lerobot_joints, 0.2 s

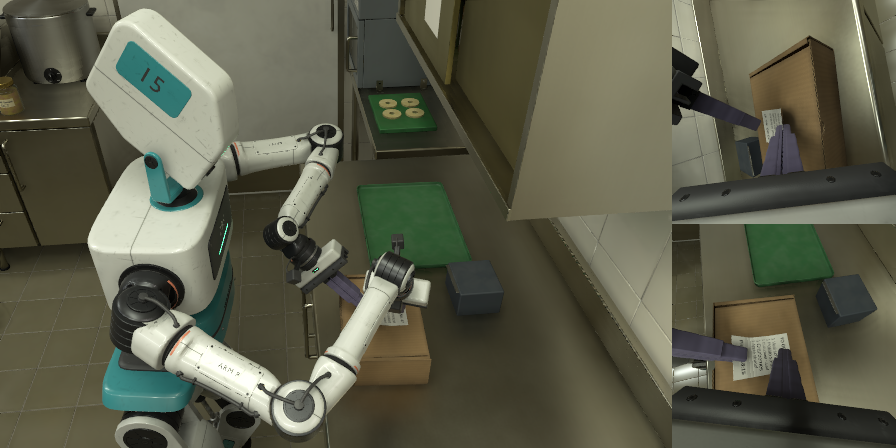R joints 73 26 -64 92 -97 78 -16, 519 5 974, 13 50 -86, 97 -25 0, 0. L joints 93 22 -102 132 -141 91 24, 442 21 961, 71 -13 -69, -70 -4 -71, 0. Torso joints 361. Base. Camera 399 -917 1916, -2 79 -61, 100 2 0
{"right_j1.pos": 72.6, "right_j2.pos": 26.4, "right_j3.pos": -64.0, "right_j4.pos": 92.2, "right_j5.pos": -97.3, "right_j6.pos": 78.0, "right_j7.pos": -15.6, "right_grip.pos": 0, "left_j1.pos": 92.6, "left_j2.pos": 21.5, "left_j3.pos": -102.2, "left_j4.pos": 132.1, "left_j5.pos": -140.9, "left_j6.pos": 90.6, "left_j7.pos": 24.2, "left_grip.pos": 0, "t1.pos": 360.8, "forward.pos": 0.0, "left.pos": 0.0, "turn_left.pos": 0.0}

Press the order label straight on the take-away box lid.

{"right_j1.pos": 70.9, "right_j2.pos": 25.4, "right_j3.pos": -65.3, "right_j4.pos": 92.1, "right_j5.pos": -99.3, "right_j6.pos": 76.1, "right_j7.pos": -15.1, "right_grip.pos": 0, "left_j1.pos": 92.6, "left_j2.pos": 21.5, "left_j3.pos": -102.1, "left_j4.pos": 132.0, "left_j5.pos": -140.7, "left_j6.pos": 90.5, "left_j7.pos": 24.1, "left_grip.pos": 0, "t1.pos": 360.8, "forward.pos": 0.0, "left.pos": 0.0, "turn_left.pos": 0.0}
